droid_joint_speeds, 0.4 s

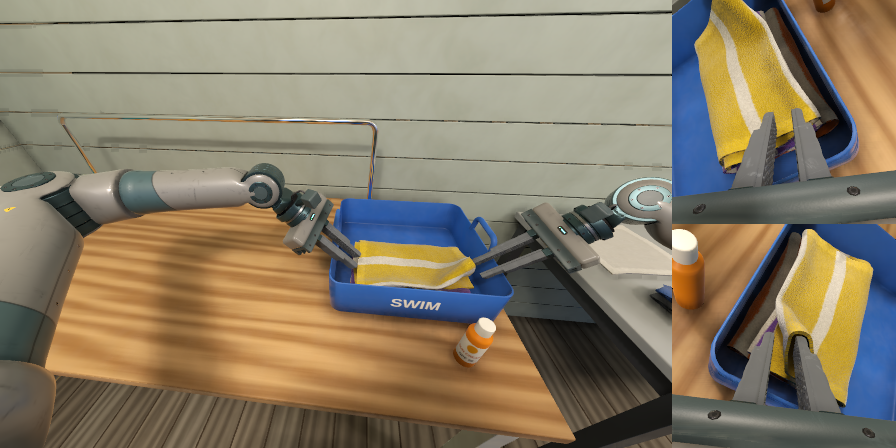R joints 69 71 -58 110 -60 75 -75, 529 -288 125, 5 68 -73, 92 26 30, 23. L joints 95 43 -90 121 101 -48 -35, 527 10 125, 6 -68 -73, -92 24 -30, 19. Torso joints 565. Base. Head 6 36. Camera 142 8 506, 80 9 -59, 11 -99 0

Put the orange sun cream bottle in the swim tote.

[0.17, 0.08, 0.03, -0.18, 0.16, 0.25, -0.10, 0.82, 0.12, 0.19, 0.12, -0.01, 0.31, -0.18, -0.20, 0.85, 0.001, 0.000, 0.000, 0.000, 0.00, 0.00]
